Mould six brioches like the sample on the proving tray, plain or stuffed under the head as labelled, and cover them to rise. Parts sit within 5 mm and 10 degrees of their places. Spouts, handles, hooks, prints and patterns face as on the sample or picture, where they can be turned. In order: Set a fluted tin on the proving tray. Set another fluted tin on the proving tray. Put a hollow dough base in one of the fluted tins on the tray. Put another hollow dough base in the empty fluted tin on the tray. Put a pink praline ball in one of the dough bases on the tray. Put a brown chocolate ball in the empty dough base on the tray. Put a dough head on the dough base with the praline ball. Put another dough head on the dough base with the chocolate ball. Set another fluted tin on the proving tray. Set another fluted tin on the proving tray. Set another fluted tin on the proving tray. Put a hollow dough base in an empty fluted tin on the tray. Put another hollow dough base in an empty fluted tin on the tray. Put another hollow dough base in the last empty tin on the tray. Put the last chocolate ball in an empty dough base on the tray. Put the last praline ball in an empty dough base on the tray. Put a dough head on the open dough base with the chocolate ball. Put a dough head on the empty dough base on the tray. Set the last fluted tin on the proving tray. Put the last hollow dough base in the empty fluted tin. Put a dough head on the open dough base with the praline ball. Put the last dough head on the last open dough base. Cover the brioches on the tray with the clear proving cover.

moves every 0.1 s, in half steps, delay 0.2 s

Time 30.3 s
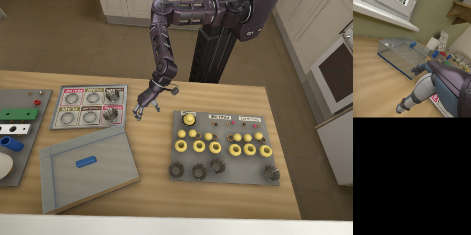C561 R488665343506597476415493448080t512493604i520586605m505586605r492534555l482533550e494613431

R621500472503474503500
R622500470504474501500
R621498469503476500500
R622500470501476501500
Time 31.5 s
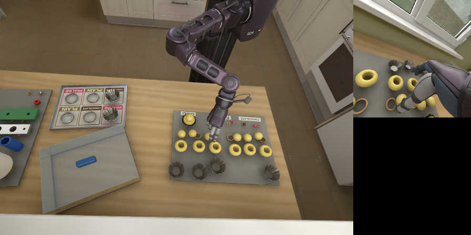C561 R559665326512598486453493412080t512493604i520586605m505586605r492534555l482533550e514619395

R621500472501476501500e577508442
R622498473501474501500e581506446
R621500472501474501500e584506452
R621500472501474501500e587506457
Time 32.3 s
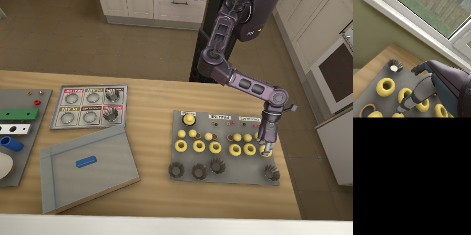C561 R605667314513599493484495401080t512493604i520586605m505586605r492534555l482533550e547622375

R508534500
R499518501
hold
hold
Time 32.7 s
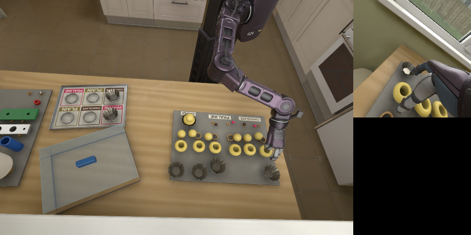C561 R612675313513599494487495401080t512493604i520586605m505586605r492534555l482533550e551625374

hold
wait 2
R497498506
hold
R497498503
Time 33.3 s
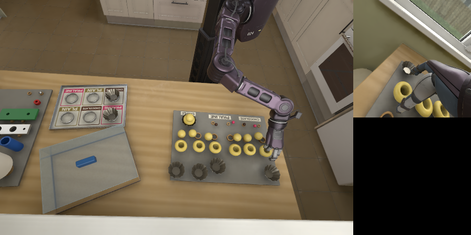C561 R612675313513599494487495401080t512493604i520586605m505586605r492534555l482533550e551625374

hold
hold
hold
R501516504t500506500i500497500m500495500
R501534504
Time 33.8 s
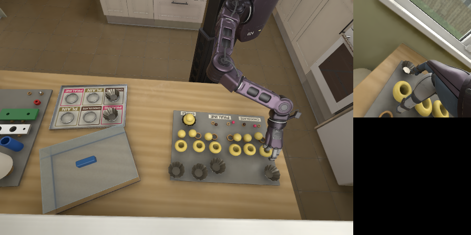C561 R611675313513599494487495401080t512493604i520586605m505586605r492534555l482533550e550625375

R501544504i500497500m500495500
R501538501t500502500i500497500m500497500
R501524501t500504500i500499500
Rt500508501i500497500m500496500r499500498l501501498
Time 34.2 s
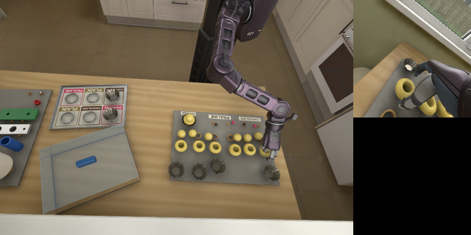C561 R611682313513599494487496401070t512499604i520582606m505581605r492534555l482533550e551628375

Rt500499500m500499500r500499501l501500500
Rt500497500
hold
Rt500510500i500490500m500488500l500500501
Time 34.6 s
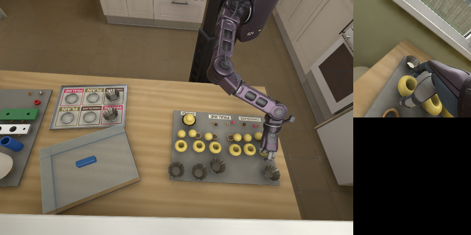C561 R611684313513599494487495401063t512502605i520579606m505578605r492534555l482533549e551629375

hold
Rt500510500i500490500m500489500
Rt500497500i500497500m501500500
Rt500498500i500501500m500499500
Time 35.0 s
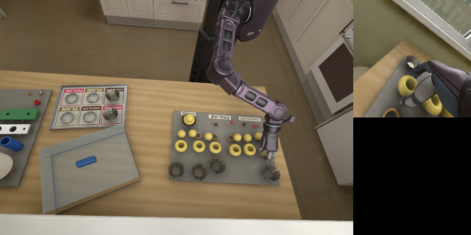C561 R611684313513599494487495401050t512507605i520570606m505569605r492533556l482533550e551629375

Rt500504499i500500499m500498499r499501499l500500499
Rt501508499i500498499m500496499r500500497l500500498
hold
R500494503t500507500i500495500m500494499l501500498
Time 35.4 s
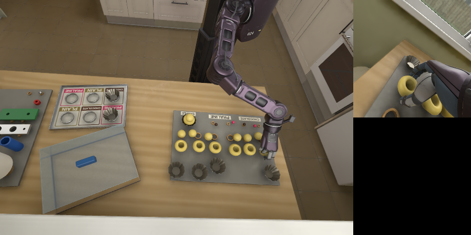C561 R611684313513599494487495401049t513507605i520569605m505569605r492534555l482533550e551629375

R500488503t500507500m500493499r500500498l501500498
R500472503r500500498
R500454503t500508500r500500498l500500498
R496428504499502501500
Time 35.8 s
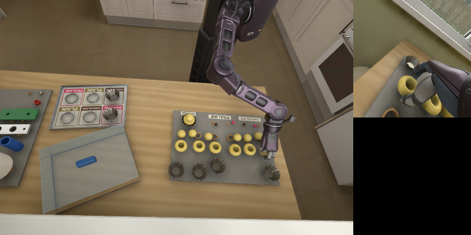C561 R611683313513599494487495401047t513508604i520567605m505567605r492533552l483533547e551628375

R487404507499508501500r500501498l500500498
R463402511499512499500e466444505
R430422520500518500500
R401456527500520500500
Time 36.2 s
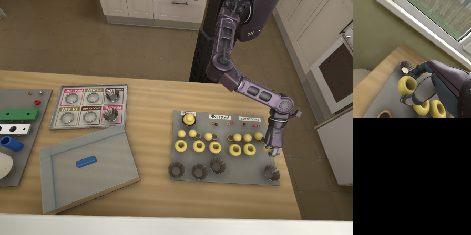C561 R609668314513599492484495401045t513508605i520566605m505566605r492534550l482533545e547620375

R388480531500522500500r499501499l500501500
R382494531500522500500
R384498532501522501500
R386500533501522501500
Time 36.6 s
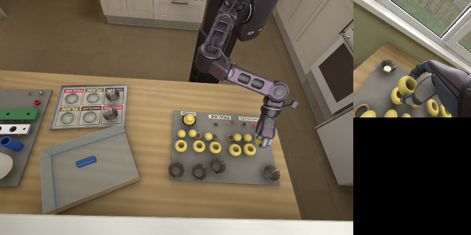C561 R590660318512599490470494405044t513509605i520566605m505566605r492535549l482533545e531617382

R386500533500522500500
R385498531500522500500t500508499i500496499m500495499r500501499l500501499
R384498530500522500500
R386498530501522501500
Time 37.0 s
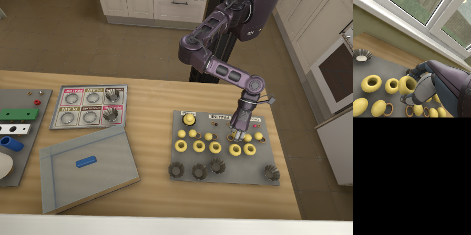C561 R567661324510599489457494410044t513509605i520566605m506566605r491535549l482534544e516617393

R386498530501522501500
R385498531501522501500
R385500531500522500500
R385500531500522500500
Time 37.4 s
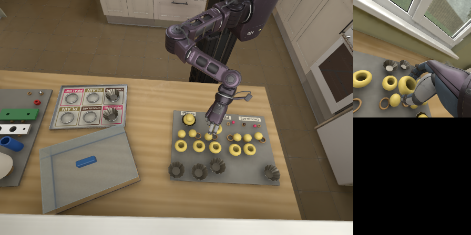C561 R544660329509599488444495418043t513510604i520565605m506565605r491536548l482535544e505616405

R385498531500522500500
R385498531501522501500
R386498530501522501500
R386498530499522501500
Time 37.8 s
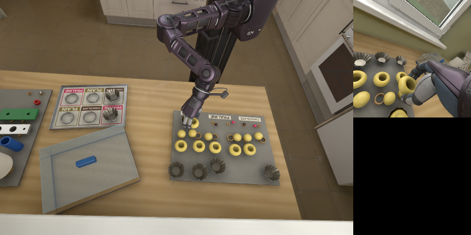C561 R521660335507599487432495427042t513510604i520565605m506565605r491536548l482535544e498615418

R385498528499522501500
R384498530499522501500
R386498530500522500500e488520537
R386498530501522501500e490524532
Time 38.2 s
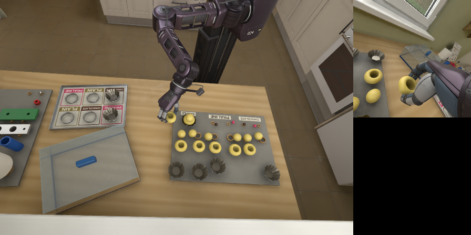C561 R498660341505599486422495438042t513510604i520565605m506565605r491536548l482535544e494613428

R388500528501522501500
R386498530500522500500
R389498530499522501500
R386498530499522501500
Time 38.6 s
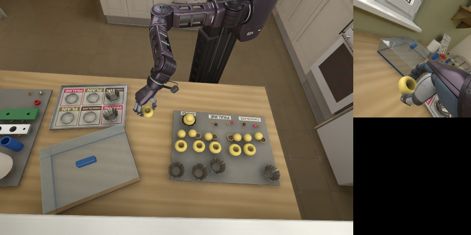C561 R475660346503599486413495450042t513510604i520565605m506565605r491536548l482535544e493616434

R388500528500522503500e502504490
R389506527501522501500e505508479
R392518527500522500500e509510463
R412540522499518501500e512514458
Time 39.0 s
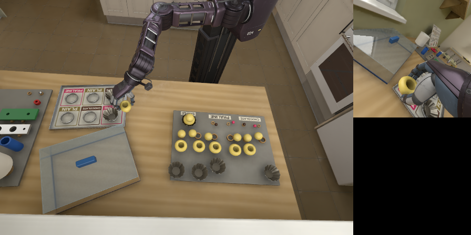C561 R452661352501599485407495463042t513510604i520565605m506565605r491536548l482535544e493616432

R446564513500512503500
R477570505500506503500
R496560501
R503536500
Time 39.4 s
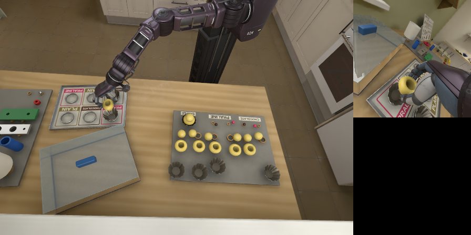C561 R436670356499599486404495473042t513510604i520565605m506565605r491536548l482535544e495618426

R504516499
hold
R504498501
hold
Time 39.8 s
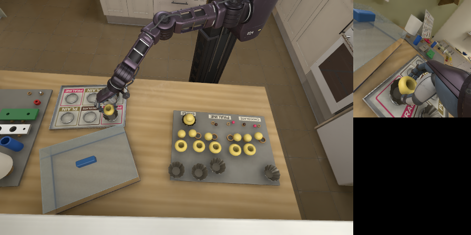C561 R435677356499599485404495474042t513510604i520565605m506565605r491536548l482535544e496619424

hold
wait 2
R506498500
R507498499
hold
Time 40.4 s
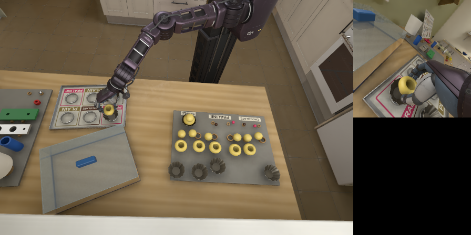C561 R435677356499599485404495474042t513511604i520565605m506565605r491536548l482535544e496619424

R506498500
hold
hold
R503512500t501507500
R501526501
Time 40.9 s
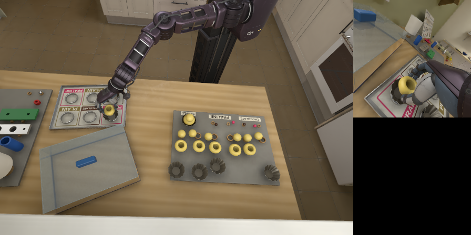C561 R436677356498599485404495474042t513511604i520565605m506565605r491536548l482535544e496619424

R503528500
R503522500
hold
R504502501
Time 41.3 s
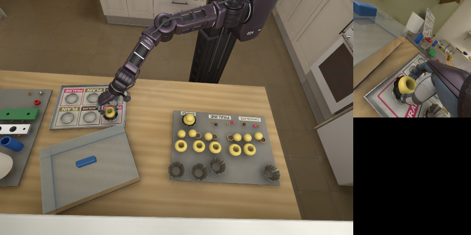C561 R435683355499599485404495474042t513511605i520565605m506565605r491536548l482535544e496620422

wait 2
R504498501t500503500i500499500m500498500
R504500501t500499500i500500501m500499500
Rt500498500i500502500m500502500
Rt500496500i500504500m500504500
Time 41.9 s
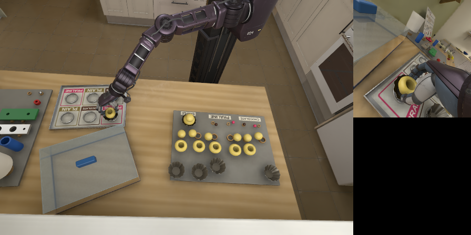C561 R435683355499599485404495474043t513510605i520565605m506565605r491536548l482535544e497620421

Rt500490500i500511500m500512500r500500501l500500501
R504496501i500512500m500512500r500499504l500498502
R504492501l501498503
R504486501r500500503l500499504
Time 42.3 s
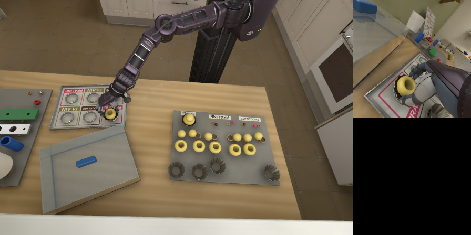C561 R435683355499599485404495474061t513502605i520575605m506575605r492535549l482534544e497620421

R504466501i500502500r500499504l500500503
R508442500l500500503
R527424496500490500500e487494538
R551418489501480501500
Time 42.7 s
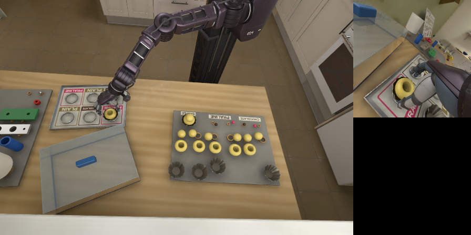C561 R436677355499599485404495474067t513499605i520579605m506579605r492534554l482533549e496619424

R579438481503470503500
R601466474503466503500
R615488469501464501500
R618498469501464501500
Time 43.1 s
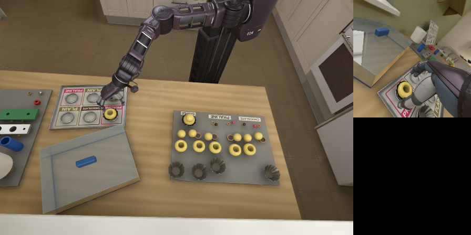C561 R449665352499599487410494458067t513499605i520579605m506579605r492534555l482533550e493617432

R619502470503464500500e497500503
R619502470504464501500e500502494
R621500469504464501500e502504487
R618500469501464501500e504502482
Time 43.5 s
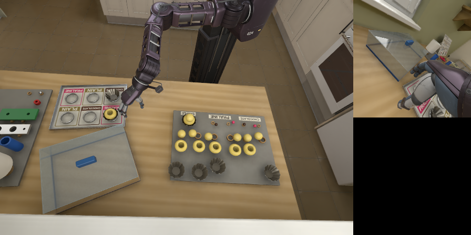C561 R471665346501599488422493437067t513499605i520579605m506579605r492534555l482533550e493616434

R616500470501466501500e505500476
R616500470503466500500e507500468
R618500469504464501500e510500462
R615498469504464501500e512502458
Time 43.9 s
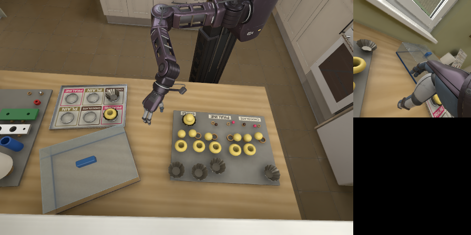C561 R494665341502600490439493421067t513499605i520579605m506579605r492534555l482533550e494616430

R616498470503464503500
R616500470501466501500
R616500470501466501500
R616500470503466500500
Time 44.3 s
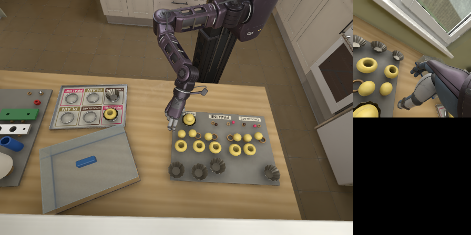C561 R514665335502600493458494410067t513499605i520579605m506579605r492534555l482533550e496616424

R616498470503464503500
R616498470503464503500
R614500470503464503500
R616500470503466500500
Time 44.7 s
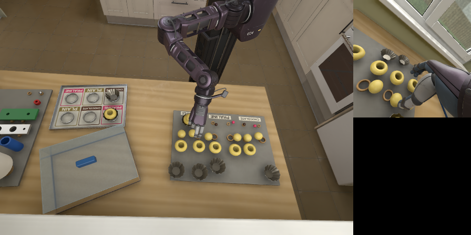C561 R539665329502600495483496402067t513499605i520579605m506579605r492534555l482533550e503616409

R616498470501466501500
R615498472501466501500
R615498472501464501500e557498438
R615500472501464501500e563494439
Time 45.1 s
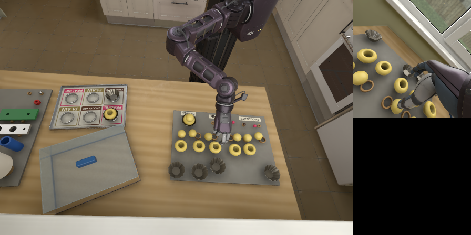C561 R562665323501600498507498400067t513499605i520579605m506579605r492534555l482533550e512617396

R615500472501466501500
R611506473503468503500
R594522479501474501500
R571540484500482500500
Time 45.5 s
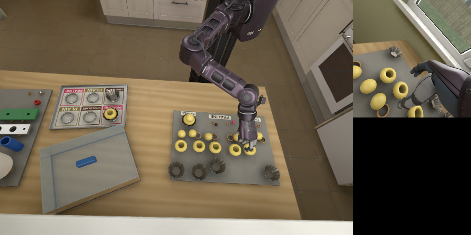C561 R584666317500600500530500405067t513499605i520579605m506579605r492534555l482533550e526617384

R540546492
R516540499
R503524503500500500500
R500510503
